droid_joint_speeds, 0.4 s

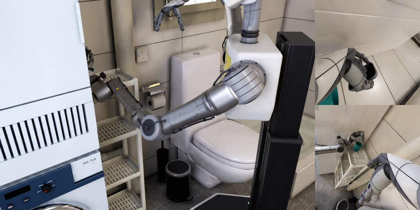R joints -3 120 45 119 -70 79 -133, 396 -285 1252, 0 0 -100, 100 0 0, 104, tips 9 -10 133, 25 112 135, 7 113 135, -11 113 131. L joints 53 -2 -28 68 51 21 75, 796 -133 1173, 12 -78 61, -92 -32 -23, 31, tips 14 -21 133, 27 -93 137, 5 -45 121, -13 -92 134. Torso joints 684. Camera 203 1113 1534, 17 -88 -44, -98 -17 -3

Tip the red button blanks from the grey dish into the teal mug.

[0.00, 0.00, 0.00, 0.00, 0.00, 0.00, 0.00, 0.00, 0.000, 0.000, 0.000, 0.000, 0.000, 0.000, 0.000, 0.000, 0.000, 0.000, 0.000, 0.000, -0.03, 0.02, 0.01, 0.08, -0.02, -0.06, -0.03, 0.84, 0.000, 0.000, 0.000, 0.000, 0.000, 0.000, 0.000, 0.000, 0.000, 0.000, 0.000, 0.000, 0.000]
